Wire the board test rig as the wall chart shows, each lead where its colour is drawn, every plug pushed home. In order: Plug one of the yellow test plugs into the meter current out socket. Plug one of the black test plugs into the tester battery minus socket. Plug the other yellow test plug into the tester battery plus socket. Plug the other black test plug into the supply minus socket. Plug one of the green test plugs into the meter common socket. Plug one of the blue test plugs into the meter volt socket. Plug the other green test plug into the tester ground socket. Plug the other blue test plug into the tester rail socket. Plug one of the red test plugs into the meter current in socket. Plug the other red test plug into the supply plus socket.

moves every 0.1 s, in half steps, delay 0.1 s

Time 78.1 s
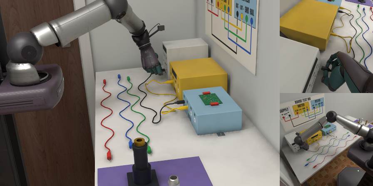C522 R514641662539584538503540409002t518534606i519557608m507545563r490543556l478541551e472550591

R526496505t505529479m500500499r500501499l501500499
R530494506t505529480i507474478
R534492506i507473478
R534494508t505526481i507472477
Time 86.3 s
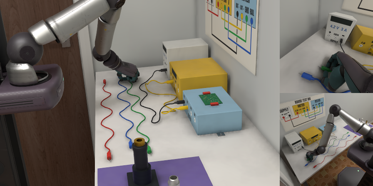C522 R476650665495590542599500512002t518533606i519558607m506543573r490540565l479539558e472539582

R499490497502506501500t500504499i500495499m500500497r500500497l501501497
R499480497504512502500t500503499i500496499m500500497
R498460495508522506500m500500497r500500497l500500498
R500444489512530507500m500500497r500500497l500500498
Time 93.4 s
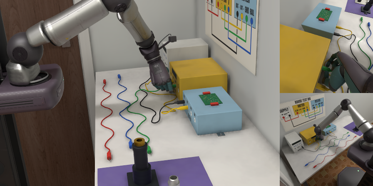C522 R523641610538583540505541409008t516532605i518564608m506545564r490542557l478541552e477536547

R499496497t501499501m500500506r500499504l500500503
R496490494t501501500m500500505r500500504l500500503
R491480492501498498500t500502500m500499504r500500502l500500502
R480462491500490496500m500500502r500500502
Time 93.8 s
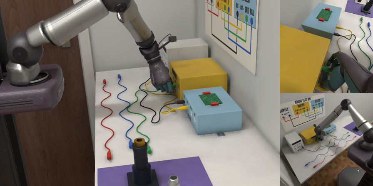C522 R523641610538583540506541409013t517527607i517566608m506544572r490541563l478540557e477536547

R470444498500484491500r500500502
R461432516501474487500m500500501r500500502l501500501
R452428536503466484500r500499501
R445432552503460482500
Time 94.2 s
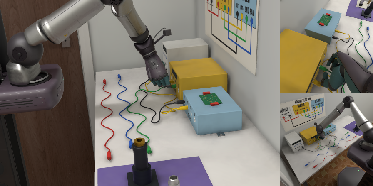C522 R519633610539582543515540410012t517528606i517566608m506544574r490541565l478540559e473528545

R438438563503458482500
R435448570505456483500e476466511
R431458573505454485500e482476512
R431466575506452487500
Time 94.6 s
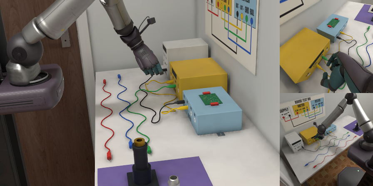C522 R509622620535577553540539417011t517528606i517566608m506543574r490540566l479540559e467520546

R430474576504452491500
R429482578503452493500
R430490576502452494500
R431498575501452498500
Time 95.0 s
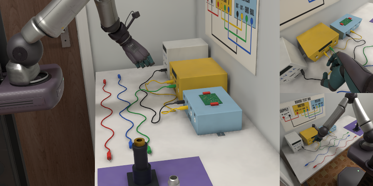C522 R497617634524574563563538432011t517528606i517566608m506543574r490540566l479540559e465517549

R433506574498452499500
R437512571496452500500
R439518570495452502500
R442524564493452501500e520530535
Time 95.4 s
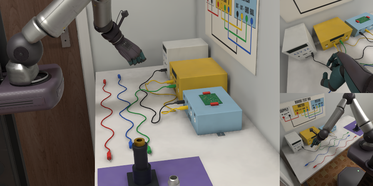C522 R485618647506574567580537452011t517528606i517566608m506543574r490540566l479540559e466519554

R442530562490452502500e523536538
R446536559488454502500
R449542557488454502500
R454548552487454501500
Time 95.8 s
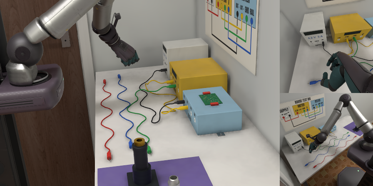C522 R475623658487578561590536474011t517528606i517566608m506543574r490540566l479540559e470524561

R459550545487454501500
R467550536486456498500
R472546529487458499500
R480536520490466498500
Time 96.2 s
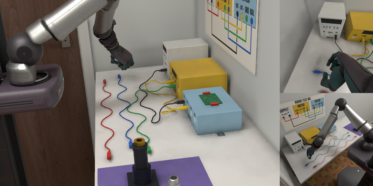C522 R467632666471582549594535496011t517528606i517566608m506543574r490540566l479540559e472531569

R488524512492476499500
R494512504
R496506500498494499500
hold
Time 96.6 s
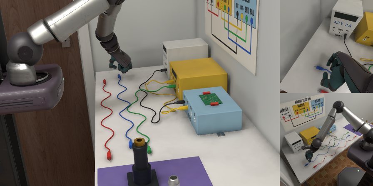C522 R464637668465585539594534510011t517528606i517566608m506543574r490540566l479540559e473534572

hold
hold
R498504504501500494500
R498512510501500487500
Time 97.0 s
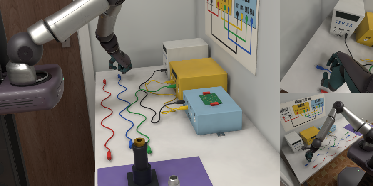C522 R464638668465585539593534511011t517528606i517566608m506543574r490540566l479540559e474535573

R497524518503498477500
R497534523504496471500
R496538524504496467500
R495538522505496467500
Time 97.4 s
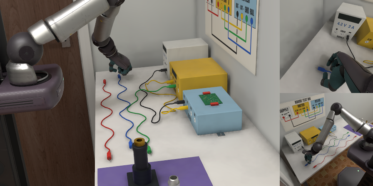C522 R465641671473588539596524512011t517528606i517566608m506543574r490540566l479540559e472536578

R495532515505498469500
R497528507504498476500
R497520503503498482500
R498516499504500486500
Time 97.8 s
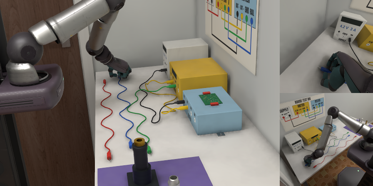C522 R465648675489591541599505514011t517528606i517566608m506543574r490540566l479540559e471541587

hold
hold
hold
hold
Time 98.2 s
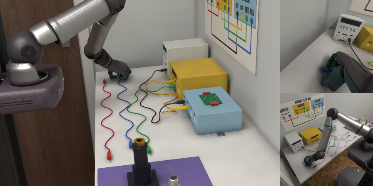C522 R465650675494590542599500514011t517528606i517566608m506543574r490540566l479540559e471544590

Rt500505500i500495500
hold
Ri501495500
Ri501495500
Ri501495500
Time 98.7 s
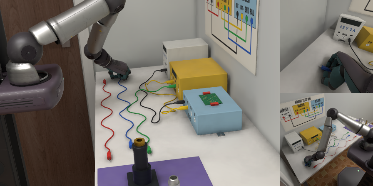C522 R465650675494590542599500514004t518533606i518561608m506543574r490540566l479540559e471544590

Rt500497500i500495500
Rt500500499i500498499
Rt501504497i501496497m500500497r500501498l500500498
Rt501510496i501494496r500500497
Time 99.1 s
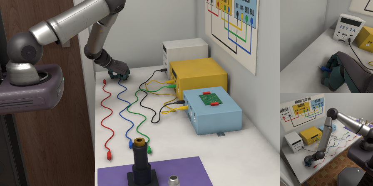C522 R465650675494590542599500514004t518531606i518558608m506543574r490540566l479540559e471544590

Ri501493496m500500497l501500497
R498494499t500506498i501494498m500500497r500500497
R499486497502506501500t500503499i501496499m500500497r500500497l501501498
R500468496506514502500m500500497l500500498
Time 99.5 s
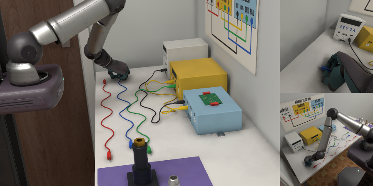C522 R465650675494590542599500514001t518534605i518558607m506543571r490540563l479540556e471544590

R502448490510524507500t500503499m500500497r500500497l500500498e500478480
R507432479514532508500m500500497l500500498e501468468
R513422464516536509500
R519420451516540509500m500500497r499501498l500501498
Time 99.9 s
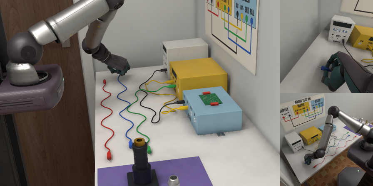C522 R466641673497588548600504500001t518534606i519558608m506544566r491540559l479540553e471540587

R526422439516542509500
R531430428516542509500m500501498r500501498
R534436421517542507500t501504498i501494497r500501499l500501499
R538444416515542506500t501505497i501493496m500501499r500501499e496458429
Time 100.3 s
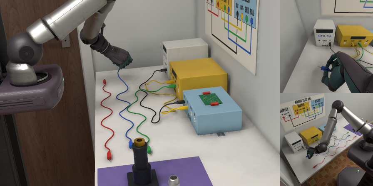C522 R471628663505583556597510477002t518534606i519558608m506544564r490541557l479541552e470531577

R540448413513544506500t501504498i501494497r500501499e494462428
R542458407512544507500t500503499i500496498r500501499e492466427
R544464404510544507500r500501499e490466428
R546472400509544508500
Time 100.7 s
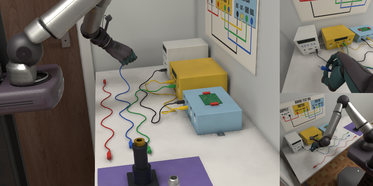C522 R477621650515579559589515457002t518534606i519558608m506545563r490542556l478542551e469524565

R546480398508544508500
R547490396507544509500
R547500396506544511500
R548510394505544513500e494498434
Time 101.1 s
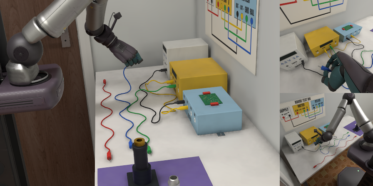C522 R486617634527577558574522437002t518534606i518558608m506545563r490543556l478542551e467519553

R547520396503544512500
R547532396503544514500
R547542401504542517500
R546554404505542519500
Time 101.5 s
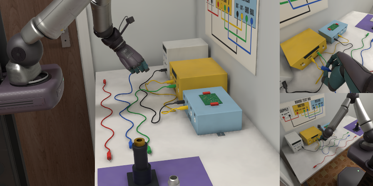C522 R495620616535578552553529421002t518534606i518558608m506545563r490543556l478542551e466519542

R543564412505542519500
R540572423505540519500e527550462
R535574439505540519500e532558470
R532564457505534518500
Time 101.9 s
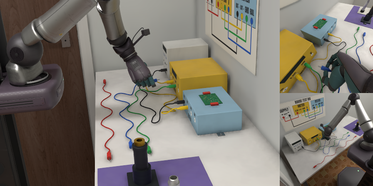C522 R503632599538581545526537411002t518534606i518558608m506545563r490543556l478542551e469525534

R526548474505526513500
R518528488503516508500
hold
R501504498
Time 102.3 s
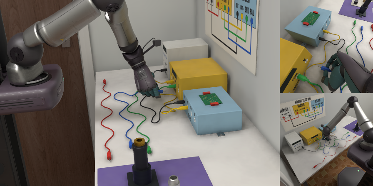C522 R508640595538583541510541409002t518534606i518558608m506545563r490543556l478542551e473532532

hold
hold
hold
R511498500
R523498501
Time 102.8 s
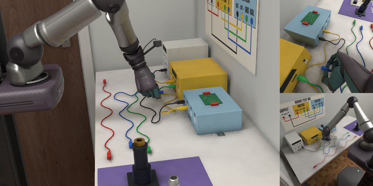C522 R508641595538583541509541409002t518534606i518558608m506545563r490543556l478542551e473533532

R538498503500502500500
R546498505
R546498505
R540498502
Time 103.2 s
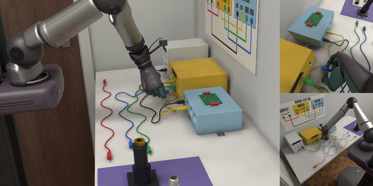C522 R515641596538583540508540409002t518534606i518558608m506545563r490543556l478542551e474534533

R530498500
R522498501
R513498501
R509498500
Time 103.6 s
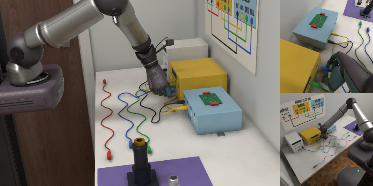C522 R520640596538583540508540409002t518534606i518558608m506545563r490543556l478542551e475536533

R504500500
hold
Ri501495497
Rt500504498i501494496
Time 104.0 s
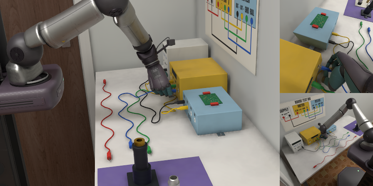C522 R521641596538583540508540409002t517534606i518558608m506545563r490543556l478542551e475536533

Rt501505498i502493496
Rt501506497i502492496
R504498500t502514493i503486492m500500501r500500501l500500501
R514498502t503523485i504478483l500499501
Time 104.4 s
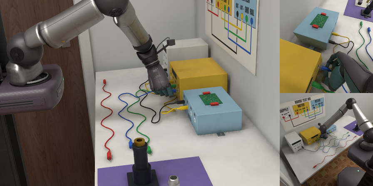C522 R521641596538583540508540409002t517534606i519557607m506545563r490543556l478542551e475536533

R523496503t504528481i506475479
R527496507
R529494508i507473478m500500499r499501499l500501499
R532492512t506527481
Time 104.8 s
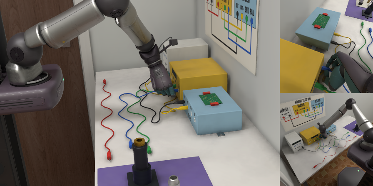C522 R523641597538583540508540409000t516536605i518558607m506545564r490542557l478541552e476537534

R530492511t506526480i507472478
R529492508501500498500
R516496503
R501498494
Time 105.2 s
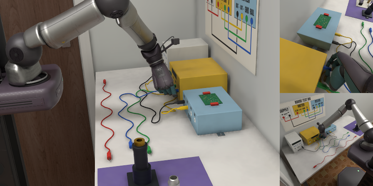C522 R525640598538583540507540409000t513539604i518560608m506545563r489543556l478542551e476538535

R491500490
hold
hold
hold
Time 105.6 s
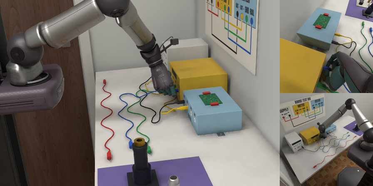C522 R524640598539583540508541409000t515538605i518560608m506545563r489543556l478542551e476537534

hold
Rt503514492i503483491
Rt499500500i500499500
Rt499498500i499502500
Rt500497500i499505499
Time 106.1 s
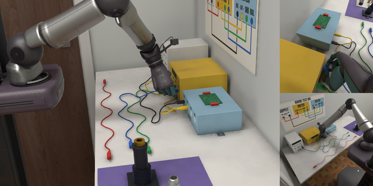C522 R524640597538583540508540409001t515536605i519559609m506545563r489543556l478542551e476537534

R497500497t501493500i499508499m500499503r500499502l500499501
Rt502492501m500499506r500498506l501498505
Rt502493501i499503500r500499504l501499503
Rt502498501m500500506r501497504l501498505
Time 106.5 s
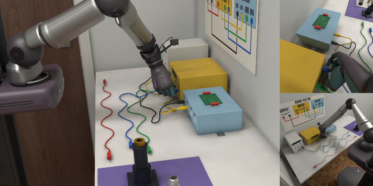C522 R524641597538583540508540409012t516528606i517567608m506544567r490542560l478540554e476537534

R494498499i500499500m500500506r501498504l501499504
R484498497e501502494
R473500497t500501500r500500502
R467502495m500500501r500500502l500500501
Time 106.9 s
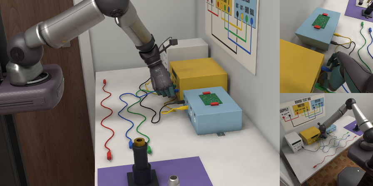C522 R523641596539583540508540409012t517527607i517567608m506543573r491539564l479539558e476537534

R471500496l500500501
Rr500501501
R492498499
hold
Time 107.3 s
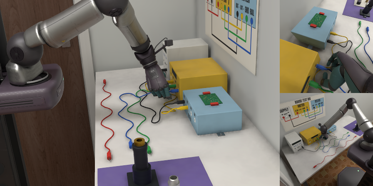C522 R519641596539583540508541409012t517528607i517567608m506543574r491540566l479539559e475536533

hold
R493492495500502500500
R490482489501504498500
R485464480502510496500
R480450470501518494500
R479442458500528491500
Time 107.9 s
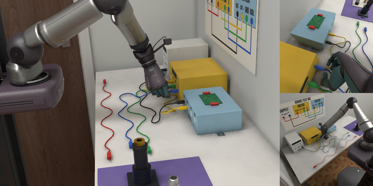C522 R517638595540583540506541409012t517528607i517567608m506543574r491540566l479539559e474534532

R477440448498534488500
R478442440497540486500
R477448433496542485500
R477454427495544487500
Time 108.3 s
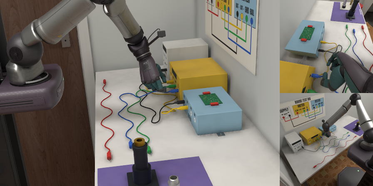C522 R514629587552580531492540409012t517528607i517567608m506543574r491540566l479539559e468525530

R475458422494546489500e466466483
R475462417496546489500
R474468415496546489500
R474474410495546491500
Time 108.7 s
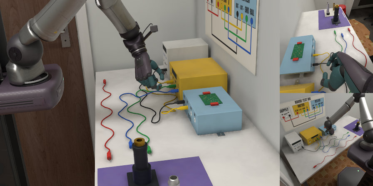C522 R511621573563576513471539412012t517528607i517567608m506543574r491540566l479539559e462519527

R473480407494546493500
R472486403495546496500
R471492400496546498500e473488471
R470498398497548501500e474494465
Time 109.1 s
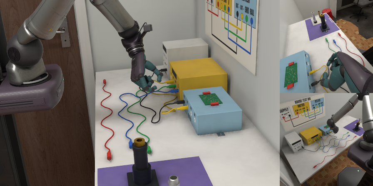C522 R507617557568573494451539422012t517528607i517567608m506543574r491540566l479539559e456514524

R469506395498548504500e475498461
R468514392502546505500e477502457
R470520393504546506500e479506454
R469530395508546508500e480514450
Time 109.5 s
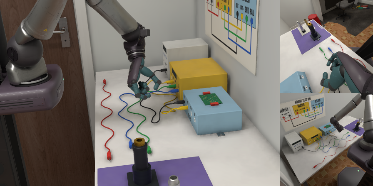C522 R503618541563574477433537436012t517528607i517567608m506543574r491540566l479539559e451513517

R470540398509546508500e484522447
R471550400511544509500e487530444
R474558408514542508500e492538442
R483564423517540507500
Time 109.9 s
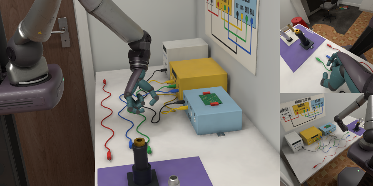C522 R497624521550579464415536461012t517528607i517567608m506543574r491540566l479539559e448516508

R491564440517538507500
R500552461515532506500
R504536476509522504500
R503518488506512501500
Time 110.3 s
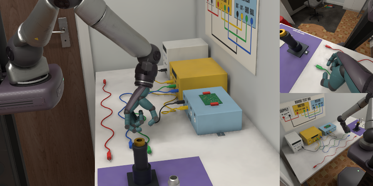C522 R494634510539583461408535482012t517528607i517567608m506543574r491540566l479539559e449524500

hold
hold
hold
hold
